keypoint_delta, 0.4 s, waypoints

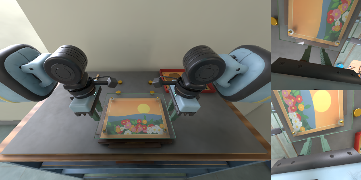R 139 323 206, -7 100 1, 0 -1 100, 30. L -142 322 204, 6 100 0, 1 0 -100, 30. Base. Head 0 44. Camera 394, 0 70 72, 100 0 0

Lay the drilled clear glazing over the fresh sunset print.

R495502501499499502498500494 L503503499505499504506499495 B500500500 E499500
